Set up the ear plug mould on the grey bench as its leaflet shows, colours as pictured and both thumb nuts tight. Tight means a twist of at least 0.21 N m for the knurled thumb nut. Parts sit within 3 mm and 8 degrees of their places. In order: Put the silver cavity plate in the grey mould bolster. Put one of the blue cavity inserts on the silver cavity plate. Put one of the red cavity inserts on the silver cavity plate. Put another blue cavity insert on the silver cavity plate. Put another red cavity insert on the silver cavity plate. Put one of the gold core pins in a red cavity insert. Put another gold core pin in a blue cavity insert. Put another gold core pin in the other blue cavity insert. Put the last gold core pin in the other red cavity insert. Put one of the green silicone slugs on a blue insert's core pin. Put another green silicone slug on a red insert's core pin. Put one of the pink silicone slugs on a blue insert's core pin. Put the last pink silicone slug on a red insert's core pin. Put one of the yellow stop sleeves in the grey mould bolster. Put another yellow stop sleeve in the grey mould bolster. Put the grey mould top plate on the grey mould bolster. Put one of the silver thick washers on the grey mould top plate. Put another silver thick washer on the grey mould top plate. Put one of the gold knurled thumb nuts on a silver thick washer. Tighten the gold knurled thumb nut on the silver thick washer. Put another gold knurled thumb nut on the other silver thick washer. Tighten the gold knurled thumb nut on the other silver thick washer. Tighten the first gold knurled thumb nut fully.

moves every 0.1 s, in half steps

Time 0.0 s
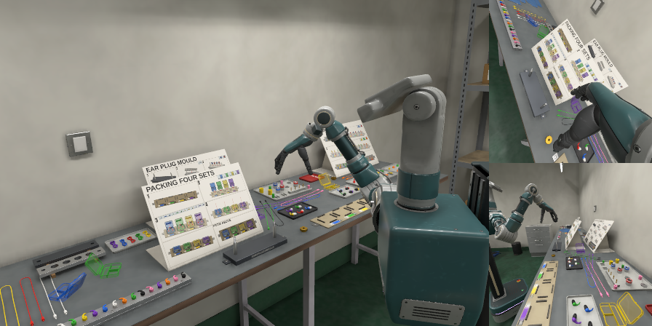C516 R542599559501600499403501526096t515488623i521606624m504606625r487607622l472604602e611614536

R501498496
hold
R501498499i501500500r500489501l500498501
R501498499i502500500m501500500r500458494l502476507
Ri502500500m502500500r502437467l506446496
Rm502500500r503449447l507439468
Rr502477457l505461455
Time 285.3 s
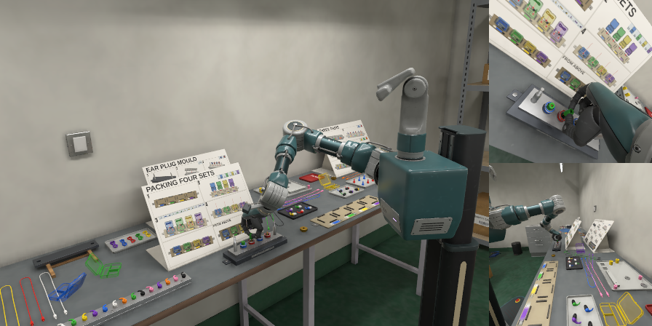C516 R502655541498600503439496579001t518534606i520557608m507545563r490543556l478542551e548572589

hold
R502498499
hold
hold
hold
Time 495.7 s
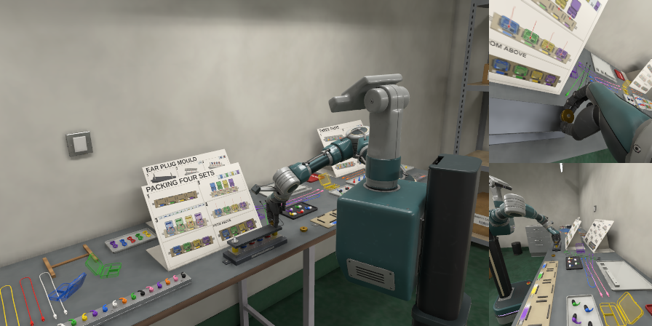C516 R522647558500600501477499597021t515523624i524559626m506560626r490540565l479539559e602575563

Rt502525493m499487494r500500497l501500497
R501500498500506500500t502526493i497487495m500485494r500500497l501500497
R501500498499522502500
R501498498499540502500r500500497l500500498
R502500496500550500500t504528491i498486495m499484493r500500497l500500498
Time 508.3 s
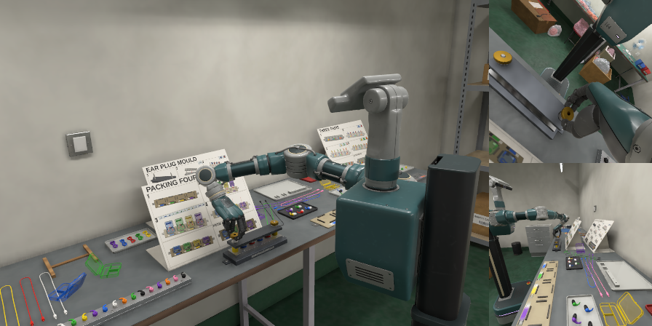C516 R486645528500600500575500434021t515528624i524565625m506563625r490543556l478542551e545584542

R502506496
R502514496500498500500
R502514496
hold
Rm500495498
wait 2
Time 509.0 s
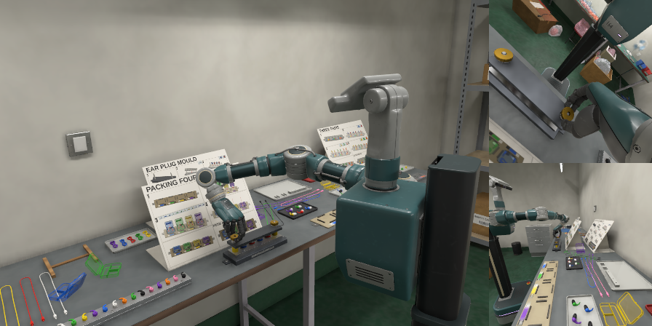C516 R486646528500600500576500435021t515527624i524564625m506563624r490543556l478542551e544585542

R500504496500544500500e519502517
R498504495500586500500
R499502497500610500500e573502553
R499502497499612502500
R499502497499612502500e591488553
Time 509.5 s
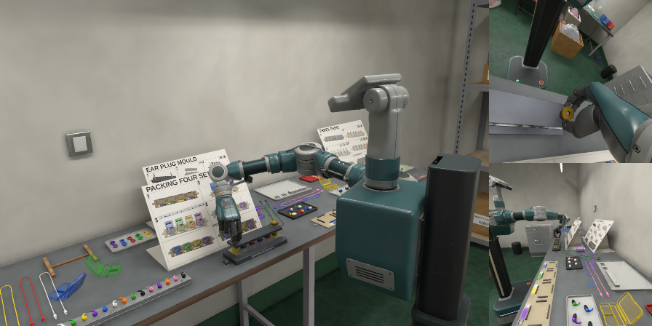C516 R486647528500600501520501402020t514528624i524564625m506562624r490543556l478542551e557584552

R497502497497612501500
R497502497497612501500e593474536
R497504497498612504500
R499502497499606502500e566448513
R497502497499598502500
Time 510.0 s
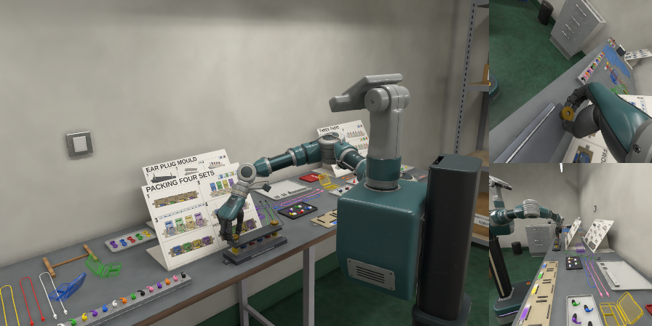C516 R486647529501600501431501427020t514528624i524564625m506562624r490543556l478542551e577576560

R497502497499580502500e519424486
R497502497498560504500
R497502497499546502500t505517495i498493498m500497499
R497502497501540503500e477426462
R497502497502538501500
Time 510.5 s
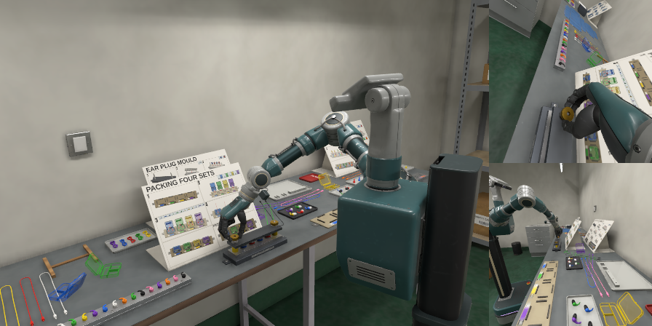C516 R486647529501600500404500471020t514527624i524563625m506561624r490543556l478542551e578557554

R496502498502538501500e464426447
R498502499500538500500e475454463
R498502499499538502500e489482484
R498502499499538502500e501510507
R496502498499540502500e507530523
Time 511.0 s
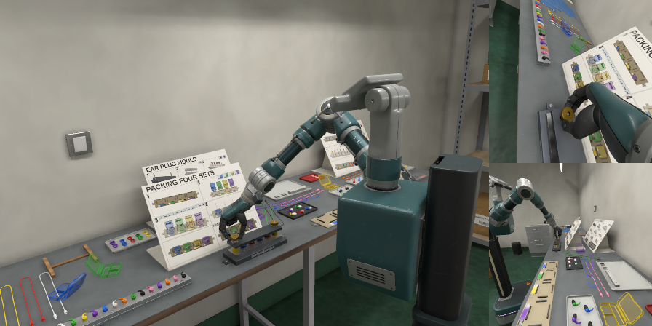C516 R486647529501600500400501503020t514527624i523563625m506561624r490543556l478542551e573547547

R496502498501540503500e510542528
R496502498502542501500e504544526
R496502498502564501500m500498500e495564531
R497502501499592502500e473572523
R499500502501608503500
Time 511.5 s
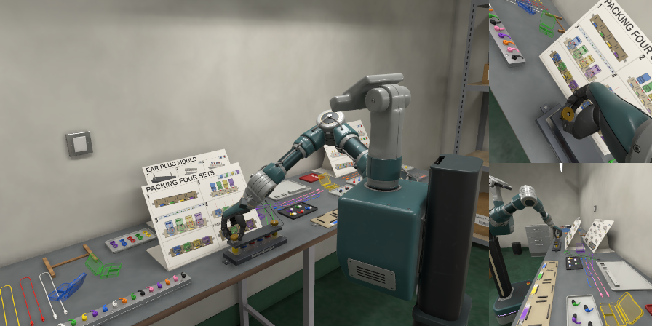C516 R486647529501600499414501551020t514527624i523563625m506561624r490543556l478542551e573560553

R499500502501612503500
R497500501502612501500
R499500502502612501500e415512454
R500500500502612501500
R500500500502614501500t507518495e429518454
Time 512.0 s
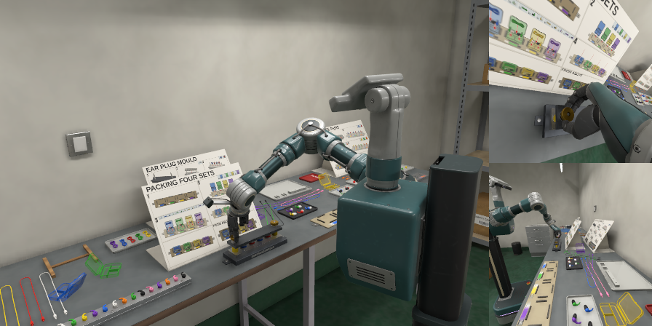C516 R487647529500600499492501600020t513527624i523563625m506561625r490543556l478542551e553564544

R500500500500614500500
R501500498502608501500e445524461
R500500500502572501500
R500500500503532499500
R499500502500508500500
